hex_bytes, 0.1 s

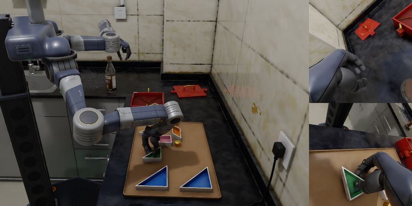R -8 659 854, 8 99 -7, -70 11 71, 10, tips 15 35 125, 24 59 126, 7 59 125, -9 40 66, -21 39 59. L -203 482 1629, 0 100 0, -100 0 2, 18, tips 15 -31 124, 23 -64 126, 6 -64 125, -10 -40 66, -21 -39 60. Base. Camera 684, 0 45 89, 100 0 0

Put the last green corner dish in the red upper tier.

800800800800800800FE38008288008007E08008007E1800800800800800800800800800800800800800CF4800800800800800800800800800800800800800800800800800800
